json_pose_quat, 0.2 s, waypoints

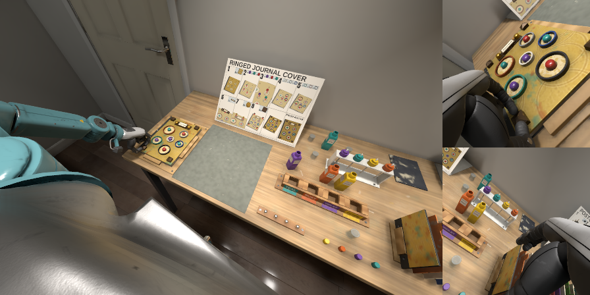R 399 -305 230, 0 0 -100, 100 0 0, 96, tips 15 -12 123, 21 106 124, 4 106 125. L 309 590 23, 0 0 -100, -100 -4 0, 7, tips 20 -31 107, 18 -61 108, 6 -45 63. Base. Head 34 51. Camera 116 41 598, 52 35 -78, 56 -83 0
{"right": {"position": [0.399, -0.305, 0.230], "rotation": [0.001, -0.707, -0.707, 0.000], "gripper": 0.096, "thumb": [0.015, -0.012, 0.123], "index": [0.021, 0.106, 0.124], "middle": [0.004, 0.106, 0.125]}, "left": {"position": [0.309, 0.590, 0.023], "rotation": [0.002, -0.721, 0.693, -0.001], "gripper": 0.007, "thumb": [0.020, -0.031, 0.107], "index": [0.018, -0.061, 0.108], "middle": [0.006, -0.045, 0.063]}, "base": [0.000, 0.000, 0.000], "head": [0.594, 0.889]}

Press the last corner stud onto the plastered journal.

{"right": {"position": [0.400, -0.304, 0.229], "rotation": [0.000, -0.707, -0.707, 0.000]}, "left": {"position": [0.310, 0.589, 0.019], "rotation": [0.001, -0.720, 0.694, 0.000], "gripper": 0.000, "thumb": [0.020, -0.047, 0.098], "index": [0.022, -0.046, 0.099], "middle": [0.006, -0.045, 0.064]}}
